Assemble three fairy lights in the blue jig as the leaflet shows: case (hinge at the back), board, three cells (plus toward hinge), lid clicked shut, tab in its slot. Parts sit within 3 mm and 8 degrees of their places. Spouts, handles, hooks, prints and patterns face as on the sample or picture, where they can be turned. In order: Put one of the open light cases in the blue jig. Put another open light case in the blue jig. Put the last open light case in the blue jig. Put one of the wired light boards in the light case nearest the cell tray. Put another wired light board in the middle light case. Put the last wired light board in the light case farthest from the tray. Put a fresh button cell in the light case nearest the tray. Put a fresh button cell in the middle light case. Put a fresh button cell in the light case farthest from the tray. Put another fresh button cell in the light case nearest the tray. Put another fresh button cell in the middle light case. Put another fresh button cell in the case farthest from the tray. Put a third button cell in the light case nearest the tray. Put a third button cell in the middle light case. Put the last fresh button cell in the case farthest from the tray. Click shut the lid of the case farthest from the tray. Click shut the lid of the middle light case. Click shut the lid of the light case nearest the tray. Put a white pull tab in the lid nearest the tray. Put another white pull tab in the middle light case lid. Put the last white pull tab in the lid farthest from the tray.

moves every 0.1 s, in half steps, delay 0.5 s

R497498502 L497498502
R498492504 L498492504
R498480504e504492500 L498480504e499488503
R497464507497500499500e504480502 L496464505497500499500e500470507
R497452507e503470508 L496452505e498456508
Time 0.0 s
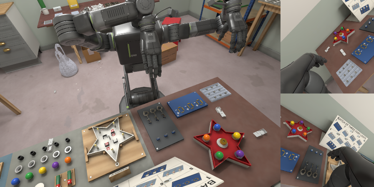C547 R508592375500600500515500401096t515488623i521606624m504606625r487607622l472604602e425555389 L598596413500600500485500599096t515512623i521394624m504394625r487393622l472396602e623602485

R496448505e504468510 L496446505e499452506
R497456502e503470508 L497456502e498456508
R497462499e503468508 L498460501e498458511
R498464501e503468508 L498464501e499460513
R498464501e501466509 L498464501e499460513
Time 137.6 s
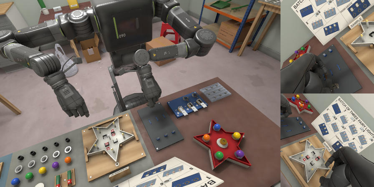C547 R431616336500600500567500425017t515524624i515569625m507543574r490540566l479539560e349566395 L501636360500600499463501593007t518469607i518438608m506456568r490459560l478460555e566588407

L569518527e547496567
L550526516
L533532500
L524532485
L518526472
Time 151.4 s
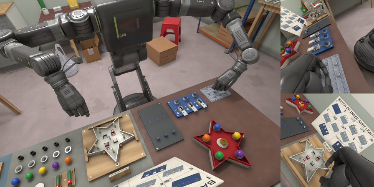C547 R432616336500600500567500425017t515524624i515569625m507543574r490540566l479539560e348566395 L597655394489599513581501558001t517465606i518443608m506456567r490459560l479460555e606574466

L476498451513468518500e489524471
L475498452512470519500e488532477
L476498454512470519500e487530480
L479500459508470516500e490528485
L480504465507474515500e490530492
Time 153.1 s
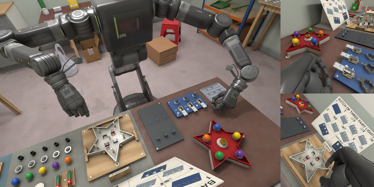C547 R432616336500600500567500425017t515524624i515569625m507543574r490540566l479539560e348566395 L582656365446582518531500595001t517465606i518443608m506456567r490459560l479460555e599588447

L492500503
L492498503
hold
L497500502
L497500502
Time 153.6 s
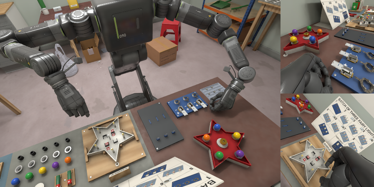C547 R432616336500600500567500425017t515524624i515569625m507543574r490540566l479539560e348566395 L580658366445582518530500595001t517465606i518443608m506456567r490459560l479460555e599589448

L495500503
hold
L497500502
hold
hold
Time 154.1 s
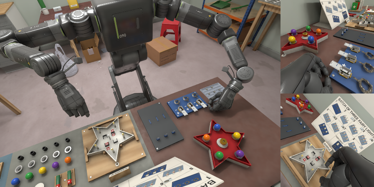C547 R432616336500600500567500425017t515524624i515569625m507543574r490540566l479539560e348566395 L579658366445582518530500595001t517465606i518443608m506456567r490459560l479460555e599589449

L498498501
L502496499
L508496497
L514496491500502500500
L516498485498504501500
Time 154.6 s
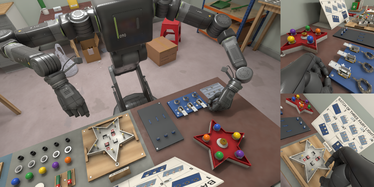C547 R432616336500600500567500425017t515524624i515569625m507543574r490540566l479539560e348566395 L578659367445582518530500595001t517465606i518443608m506456567r490459560l479460555e600589449

L518498479498506501500
L517500475501508502500
L518498472501510502500
L516498473500508500500
L513500483500506500500
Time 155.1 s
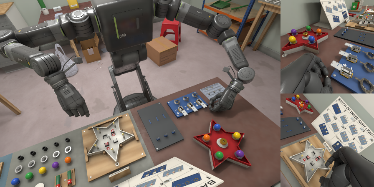C547 R432616336500600500567500425017t515524624i515569625m507543574r490540566l479539560e348566395 L580658365446582518531500595001t517465606i518443608m506456567r490459560l479460555e599589448

L506502491
L502504499
L501502502
hold
hold
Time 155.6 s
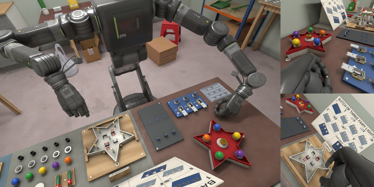C547 R432616336500600500567500425017t515524624i515569625m507543574r490540566l479539560e348566395 L584658359446581522538500593001t517465606i518443608m506456567r490459560l479460555e592592435

hold
hold
hold
hold
hold
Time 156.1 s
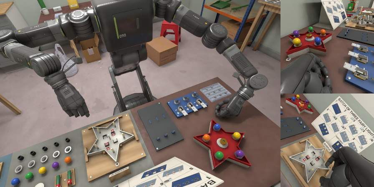C547 R432616336500600500567500425017t515524624i515569625m507543574r490540566l479539560e348566395 L585659358446581523539500592001t517465606i518443608m506456567r490459560l479460555e589593431

Lt500498499i500501499
Lt499500500i500501500
Lt500501500i500499500
L499500503t500502500i500498500
Lt501503500i500497500
Lt500502500
L501496502t500501500i499498500m500500502r500500502l500500502
L501494502t500499500m500501505l500501503
L501492502500498500500
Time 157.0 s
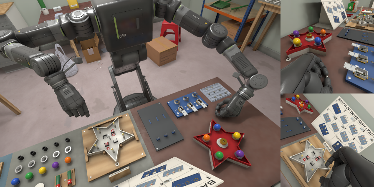C547 R432616336500600500567500425017t515524624i515569625m507543574r490540566l479539560e348566395 L585659358446581523539500592001t517465606i518443608m506456567r490459560l479460555e589593431

L501490502500496500500m500500502r500500502l500501503
L502488503499488498500m500500502
L500488504499480498500m500500502r500500502
L503492508499472498500r499500502
L502494506498466497500m500500502
